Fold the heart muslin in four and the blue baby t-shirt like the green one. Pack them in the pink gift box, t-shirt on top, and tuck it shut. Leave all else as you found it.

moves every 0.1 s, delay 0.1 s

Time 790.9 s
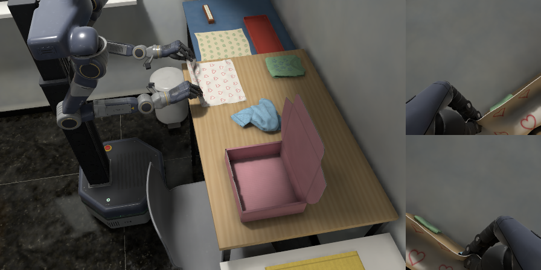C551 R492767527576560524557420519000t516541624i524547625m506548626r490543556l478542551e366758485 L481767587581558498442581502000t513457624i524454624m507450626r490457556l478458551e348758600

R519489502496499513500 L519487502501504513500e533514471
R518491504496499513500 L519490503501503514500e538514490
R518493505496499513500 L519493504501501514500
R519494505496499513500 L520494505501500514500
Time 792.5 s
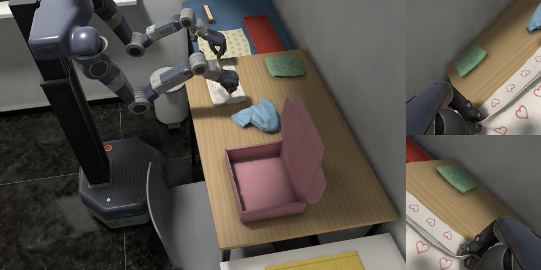C551 R526768534511599504595488528000t516542624i525548625m506547626r490543556l478542551e430759512 L515768593512599500401512501000t514456624i524453625m507449626r490457556l478458551e417759604

R516514503497501512500 L516514503500497513500
R515513502497501511500 L515514502500497512500
R511510501497501509500 L510510501500498509500
R506506500498501505500 L505505500500498506500
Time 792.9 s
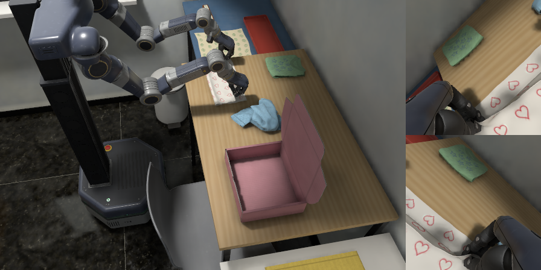C551 R533775535492600498596508526000t516542624i525548625m506547626r490543556l478542551e442751516 L522775594491600500400491497000t514456624i524453625m507449626r490457556l478458551e429751604

R501502500499501502500 L501502500
hold
hold
hold
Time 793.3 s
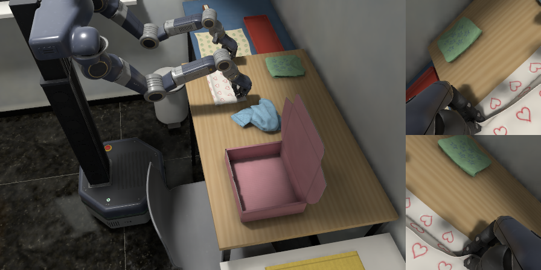C551 R534776535486599496596514525000t516542624i525548625m506547626r490543556l478542551e445749517 L524776594486599499401486495000t514456624i524453625m507449627r490457556l478458551e432749604

R500500500500501503500 L501500501500499503500
R501500500499502506500 L502500501499498506500
R503500499498502509500 L502500500499496509500
R503501499498502511500 L502501501499495511500
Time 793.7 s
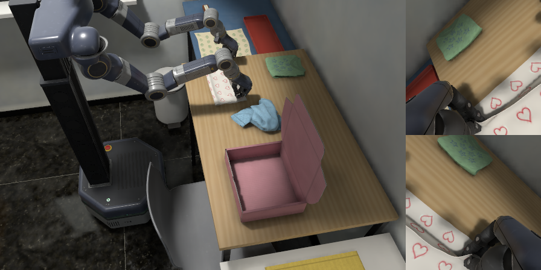C551 R534777535482598496595518524000t516542624i525548625m506547626r490543556l478542551e447747517 L524777594482598498402482494000t514456624i524453625m507449627r490457556l478458551e435747604

R502500500498503511500 L502500501499495511500
R502500499498504511500 L502500501499495511500
R502500499498503511500 L501500501499495511500
R502500499498503510500 L501500501499496511500
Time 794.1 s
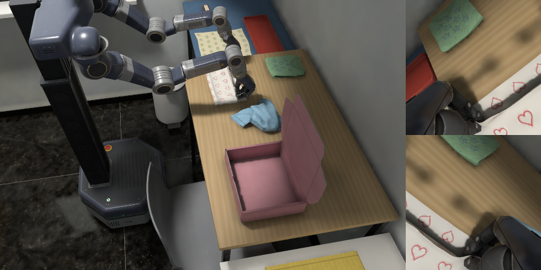C551 R535777535466594494592535518000t516542624i525548625m506547626r490543556l478542551e455739518 L525777595466594495407465487000t514456624i524453625m507449627r490457556l478458551e443738603

R501500499498502508500 L501500501499497508500
R500500499499501505500 L500499500500498505500
R499499499499501502500 L499499500500499502500
R498499500
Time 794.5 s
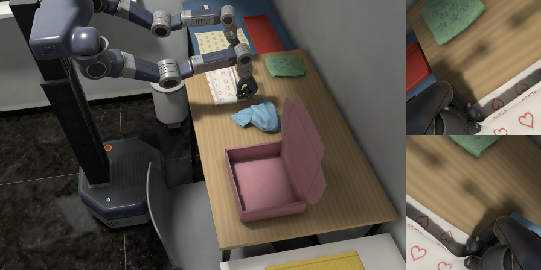C551 R536777535454589493587546515000t516542623i525548625m506547626r490543556l478542551e462731518 L525777595454589491413454483000t514456624i524453625m507449627r490457556l478458551e448730601

hold
hold
hold
L498499500
hold
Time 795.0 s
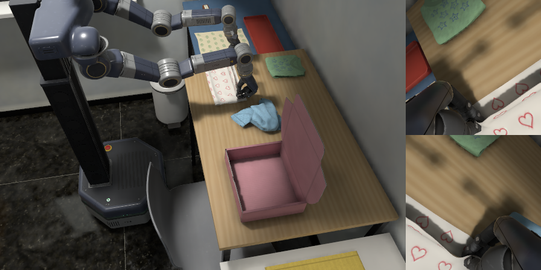C551 R536777535454588492587547514000t516542623i525548625m506547626r490543556l478542551e462730518 L525777595454588491413453483000t514456624i524453625m507449627r490457556l478458551e449730601

Rt504534480i493482491m498483488r500500501 Lt507464479i493516491m497519487r500500501
R499498499t501514492i498500499m500499495r500499504l500499501 L499498500t504486492i498500499m499503494r500501502l501502502
R500497500t499488501i501518502m500517499r500498509l501498506 L500497500t502513500i500482502m500487499r500501505l500501504
R501496500t499478501i500522500m500521500r500499506l500498505 L501497500t501524501i501476501m499481499r500502505l500502505
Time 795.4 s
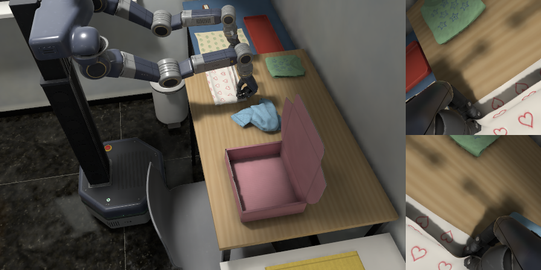C551 R536777535454588492587547514000t516543623i524549625m506548626r490542557l478541551e462730518 L525777595454588491413453483000t514455623i525452625m507448626r490457557l478459551e449730601

R501497500501500499500t498473503i499521499m500524501 L501497500500500499500t501528501i499478499m500480500r500501504
R500497500501500497500t499485501i499511499m500513501r500500502l500500502 L500497500500500497500t500515501i499488499m500489500l500500502
R500498500501500495500t500496500i499503500m500504500 L500498500501500495500t500504500i499497499m500497500r500500502l501500502
R500498501501500494500i500499500l501500502 L500498500501500494500i500501500r500500502
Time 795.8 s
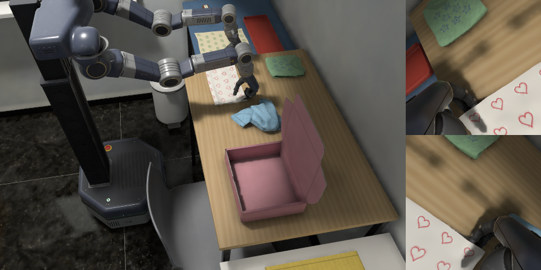C551 R537776535455589493588545514038t515520625i524573625m506574625r490541563l478539557e462730518 L526776595456589491412455483038t515480624i524427625m506427625r490459562l478461556e449730602

R500499500500500495500r500499501 L500499500501500495500r500500502l500500502
Rr500499501l500500502 Lr500500502l500500502
hold
Rl500500501 L499499500r500501501
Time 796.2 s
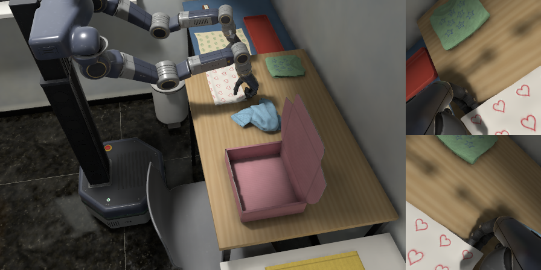C551 R538776535462592494591539515037t515521624i524572625m506573625r490540566l479539559e459733518 L527776595462592493410461482037t515479624i524428625m506427625r490459564l478461559e446733602

Lr500501501
hold
hold
R498498500 L498498500
hold
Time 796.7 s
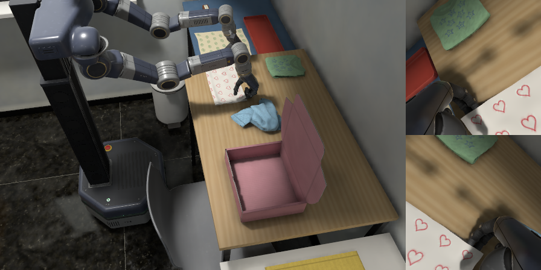C551 R538776535461592494591539515037t515521624i524572625m506573625r490540566l479539560e459733518 L527776595462592493410461482037t515479624i524428625m506427625r490460566l478461559e446733602

R498499500 L498499500
hold
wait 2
Le501499495
Le501500488
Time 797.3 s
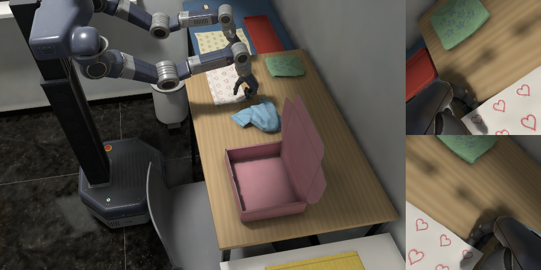C551 R538776535461592494591539515037t515521624i524572625m506573625r490540566l479539560e459734518 L527776595462592493410461482037t515479624i524428625m506427625r490460566l478461559e446733602

Le501499483
Le501498482
Le502498483
Le502497483
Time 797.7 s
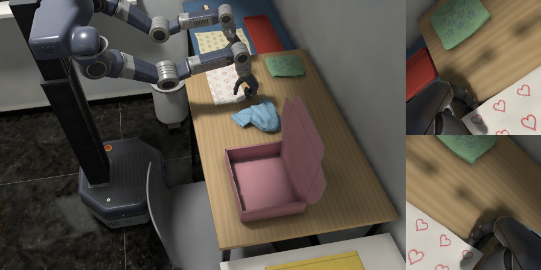C551 R538776535461592494591539515037t515521624i524572625m506573625r490540566l479539560e459733518 L527776595462592492410461482037t515479624i524428625m506427625r490460566l478461559e446734596

Le502495483
Le502494484
Le502493484
Le503492484
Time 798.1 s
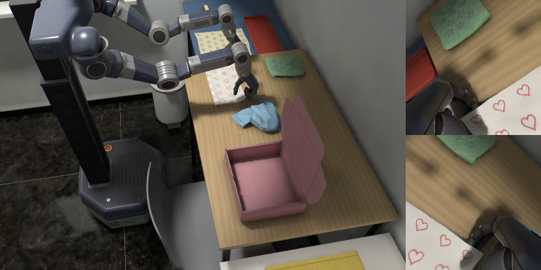C551 R538776535461592494591539515037t515521624i524572625m506573625r490540566l479539560e459733518 L527776595462592492410461482037t515479624i524428625m506427625r490460566l478461559e447733588

R499499500501500499500t500496500i500504500m500504500 L500499500t500505500i500495500m500495500e503491487
R505497501501500497500t500487500i500513500m500513500 L505496501501500496500t500507500i500492500m500492500e502495492
R510494502501499494500t500480500i500520500m500520500 L511491502501500491500t500507500
R509489503501497491500t500475500i500525500m500524500 L508485503498502488500
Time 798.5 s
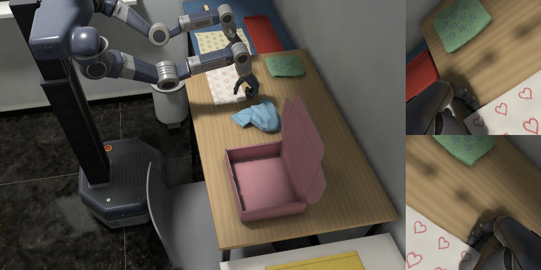C551 R540775536464593494592536515053t515513624i524581626m506581626r490540566l479539560e459734518 L529775596466594493408465482048t515484624i524422625m506421625r490460566l478461559e447731582

R503485504502495489500t500478499i500520499m500521500 L502479503496503486500
R498482504503492489500 L495476503495504485500
R494482503503491490500i500504499 L490477503494504485500
R493485503502491492500 L483481502494504486500
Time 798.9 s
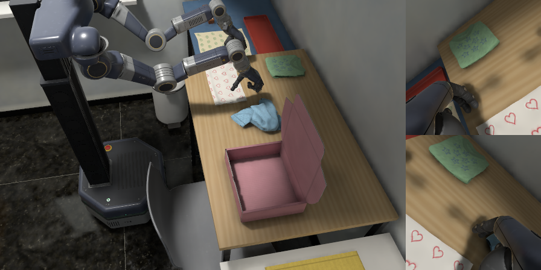C551 R542769537480598495595521525096t515488623i524605625m506605626r490540566l479539560e456737519 L530766597486598489402484488052t515487624i524420625m506419625r490460566l478461559e443736580

R492488505502490493500 L477485501494504486500
R492491507502488494500 L472489500495503485500
R491494508502488496500 L468492500495502485500
R490496509502488497500 L466493499495502485500
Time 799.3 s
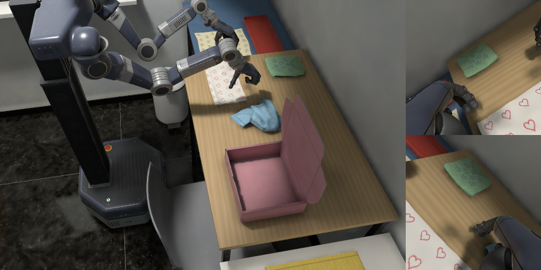C551 R539764540490599496591510541096t515488623i524605625m506606626r490540566l479539560e452742518 L521760597507598482400506493052t515487624i524420625m506419625r490460566l478461559e432747577

R490498509501487498500 L465493499495503485500e461525500
R490499510501487499500 L466494499495503485500
R490500510501487499500 L467494500495503485500
R490501510501487498500 L466495500495502485500
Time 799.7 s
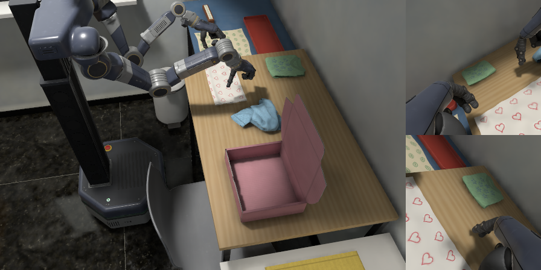C551 R535764544494600497581507558096t515488623i524605625m506606626r490540566l479539560e450744518 L507757596529592474404529496052t515487624i524420625m506419625r490460566l478461559e414759578

R490501510502487498500 L466496498495502485500
R489500510502487499500 L467499496496502485500
R490499509501488499500 L468503495498501485500
R491500509501488499500 L469507494499499485500
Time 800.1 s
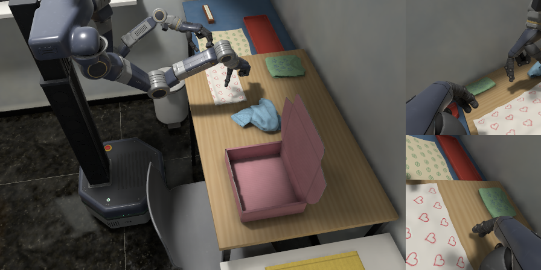C551 R531764548496600498569504573096t515488623i524605625m506606626r490540566l479539560e449745518 L494756594549582469414550496052t515487624i524420625m506419625r490460566l478461559e388767587

R491500509501488499500 L470509492499499485500
R491501509501488499500 L470511490499499485500
R491501509501488499500 L469512490499498484500
R490502509501488499500 L469513492499497484500
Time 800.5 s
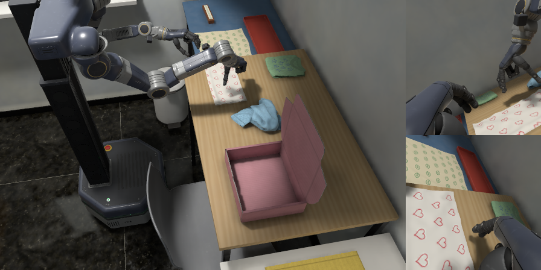C551 R527765553499600498554502584096t515488623i524605625m506606626r490540566l479539560e449745517 L481759590567568470427569495052t515487624i524420625m506419625r490460566l478461559e356761609

R491503509501487499500 L469513493499497484500e484460561
R492506510501487499500 L470512493500498484500
R492507509501488500500 L471512491500499483500
R492509509500487500500 L475519490500499483500
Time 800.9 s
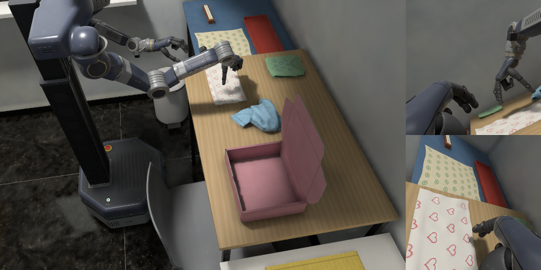C551 R524767557500600500537500593096t515488623i524605625m506606626r490540566l479539560e449745517 L469764587582551472446584492052t515487624i524420625m506419625r490460566l478461559e346745632

R492510509500487500500 L481529490501499483500
R493511509500487500500 L486536490502500484500
R493511510500487500500 L489541490503500484500e526524487
R494509508500489500500 L492535491502500486500
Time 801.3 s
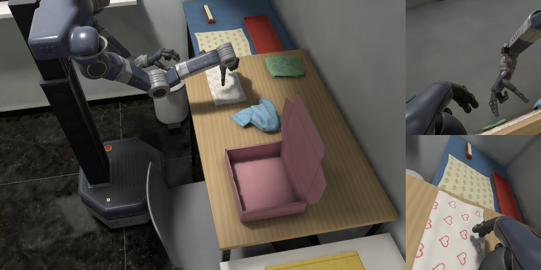C551 R521771561500600499518501598096t515488623i524605625m506606626r490540566l479539560e450745517 L461777584592530474468594494052t515487624i524420625m506419625r490460566l478461559e351747634

R495506505500493500500 L494523493501501490500
R497502502500496500500 L496512496501500495500
hold
hold
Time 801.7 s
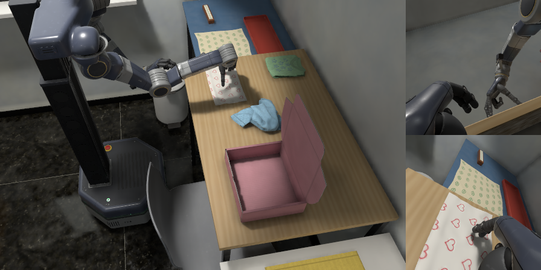C551 R519774564500600499508501600096t515488623i524605625m506606626r490540566l479539560e451744518 L459786581595518474480598496052t515487624i524420625m506419625r490460566l478461559e358754629

R499500499
hold
hold
L500499499
R500499499 L501500499
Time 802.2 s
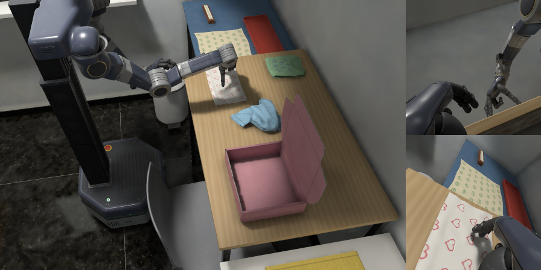C551 R519774564500600499508501600096t515488623i524605625m506606626r490540566l479539560e451744518 L459786581595519474480598496052t515487624i524420625m506419625r490460566l478461559e358754629

hold
hold
R499501499
R499506499501500500500
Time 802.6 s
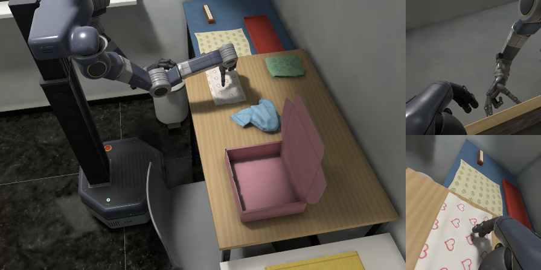C551 R519774564500600499508501600096t515488623i524605625m506606626r490540566l479539560e451743518 L460786581595519474480598496052t515487624i524420625m506419625r490460566l478461559e359754628

R499511499502500500500
R499511499
R499508498
R499505499501500499500
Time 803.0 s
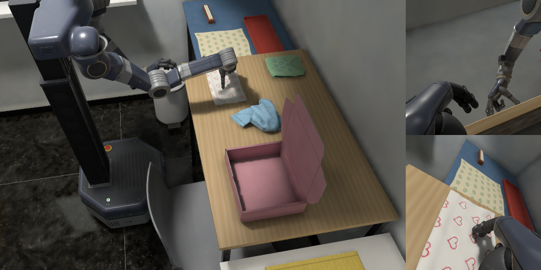C551 R519778564500600501508499600096t515488623i524605625m506606626r490540566l479539560e450745517 L460786581595519474480598496052t515487624i524420625m506419625r490460566l478461559e359754628

R499502499501501499500
R499500499500504500500
R499500499500507500500
R499500500500510500500
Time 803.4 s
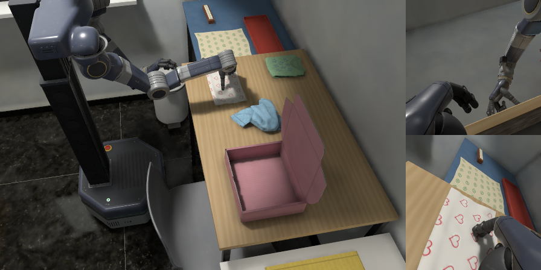C551 R519779563500600501511499599096t515488623i524605625m506606626r490540566l479539560e449746517 L460786581595519474480598496052t515487624i524420625m506419625r490460566l478461559e359754628

R499499500500512500500
R499499499500512500500
R500499499500512500500e490506504
R499500500500512500500
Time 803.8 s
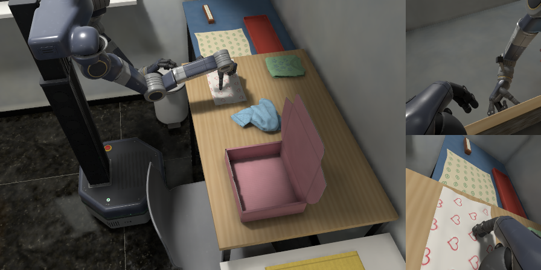C551 R519779563500600501527499596096t515488623i524605625m506606626r490540566l479539560e445749517 L460786581595519474480598496052t515487624i524420625m506419625r490460566l478461559e359754628

R499500499500511500500
R499499499500507500500
hold
hold
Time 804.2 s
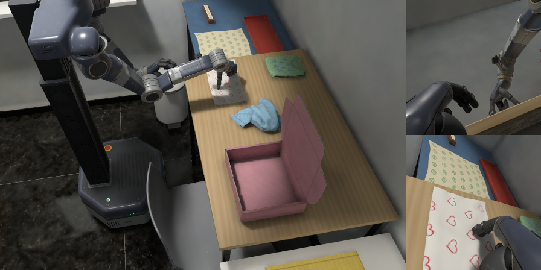C551 R519779564500600501541499591096t515488623i524605625m506606626r490540566l479539560e441751518 L460786581595519474480598496052t515487624i524420625m506419625r490460566l478461559e358755628

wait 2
R499500499
R499501499500501500500
R499501499500503500500
R499501499500505500500
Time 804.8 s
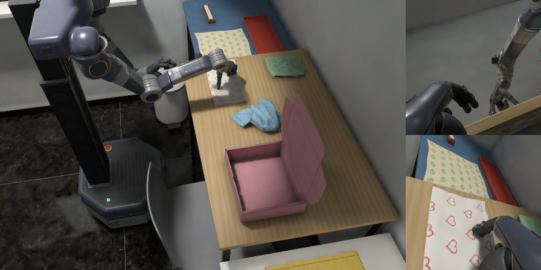C551 R519780564500600501543499591096t515488623i524605625m507606625r490540566l479539560e441751518 L460786581595519474480598496052t515487624i524420625m506419625r490460566l478461559e358755628

R500501499500508500500
R499501500500511500500
R499501499500512500500
R499500499500513500500
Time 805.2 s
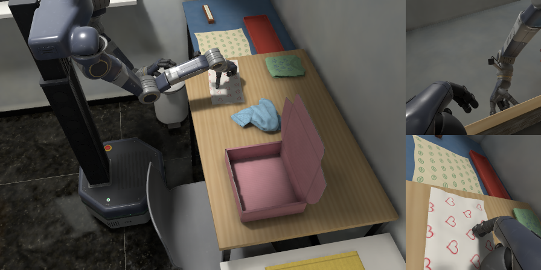C551 R519780564501600502554498584096t515487623i524605625m507607625r490540566l479539560e439753518 L460786581595519474480598496052t515487624i524420625m506419625r490460566l478461559e358755628

R499500499500513500500
R499501499500511500500
R499500499500507500500m499500500
hold
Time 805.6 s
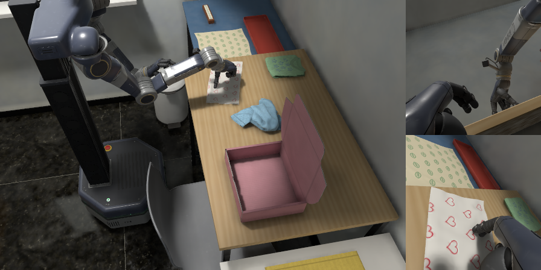C551 R519780564501600501567498574096t514487623i524605625m507607625r490540566l479539560e435755518 L460786581595519474480598496052t515487624i524420625m506419625r490460566l478461559e358755628

hold
Rt501501501
Rm500499500
R499500499500502500500
R500501500500504500500
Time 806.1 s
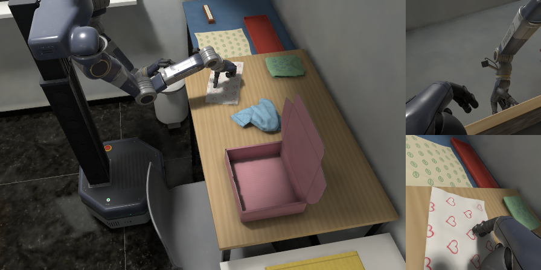C551 R519780563501600501569498573096t515488623i524605625m506607625r490540566l479539560e435755518 L460786581595519474480598496052t515487624i524420625m506419625r490460566l478461559e358755628

R499500500500506500500
R499500499500508500500
R499500499500509500500t501501500
R500500499500510500500
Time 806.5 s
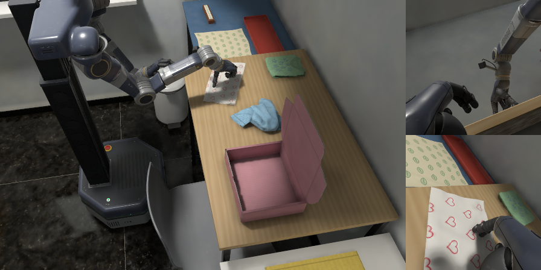C551 R519780564501600501575498566096t515488623i524605625m506606625r490540566l479539560e433755519 L460786581595519474480598496052t515487624i524420625m506419625r490460566l478461559e358755628

R500501499500510500500
R499500499500511500500
R498500500500512500500
R497500501500512500500
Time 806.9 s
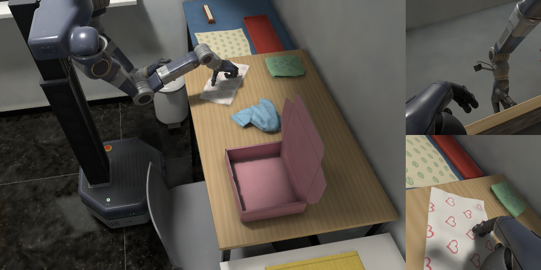C551 R519780564501600501585498553096t515489623i524605625m506606625r490540566l479539560e431756519 L460786581595519474480598496052t515487624i524420625m506419625r490460566l478461559e358755628

R495500502500512500500t501501500
R493500503500513500500t501503500
R492500505500513500500
R490500506500513500500
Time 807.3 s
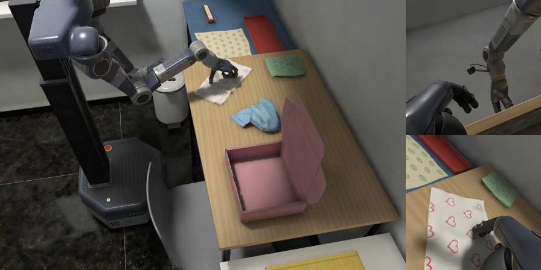C551 R517780565502600501593498536096t516490623i524605625m506607625r490540566l479539560e429757520 L460786581595519474480598496052t515487624i524420625m506419625r490460566l478461559e358755628

R489500506500514501500t500501501
R488500507500514501500
R487500508500513500500
R486501508500513500500t501501500
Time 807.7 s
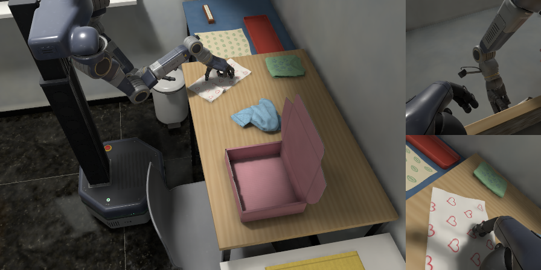C551 R513780568501600501599499516096t515491623i524605625m506607625r490540566l479539560e426757523 L460786581595519474480598496052t515487624i524420625m506419625r490460566l478461559e358755628

R486501508500513500500
R486501509500513500500
R487501508500513500500t501500500m500499501
R488501507500513501500e495495511
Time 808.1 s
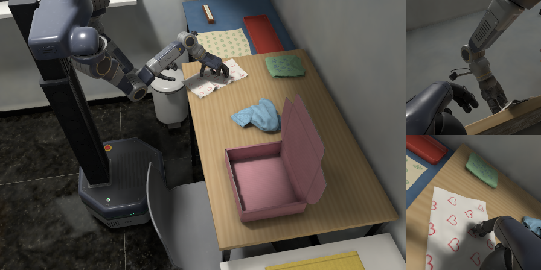C551 R507780572502600501600498496096t515492623i524605625m506607625r490540566l479539560e423756525 L460786581595519474480598496052t515487624i524420625m506419625r490460566l478461559e358755628

R489501506500512501500
R490501506500512500500
R491501505500511500500t500497500m500497500
R493501503500510501500t500496499m500497500
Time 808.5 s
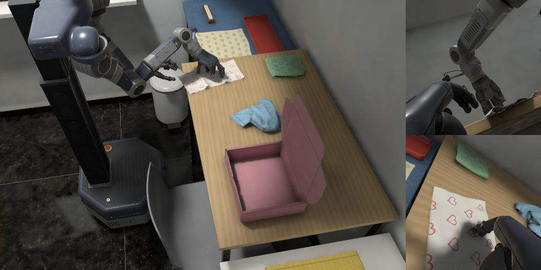C551 R503780575502600500597498477096t516492623i524605625m506607626r490540566l479539560e421754529 L460786581595519474480598496052t515487624i524420625m506419625r490460566l478461559e359755628

R494501502500510501500t500496499m500497500
R496501502500509501500
R497501501500508501500t500499500
R498501500500507501500
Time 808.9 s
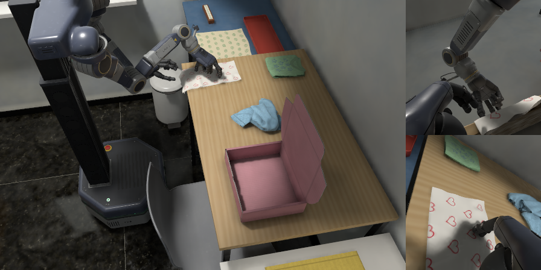C551 R501780576502600500593498464096t516488622i524605625m506606625r490540566l479539560e421752532 L460786581595519474480598496052t515487624i524420625m506419625r490460566l478461559e359755628

R498501499500505501500
hold
hold
hold
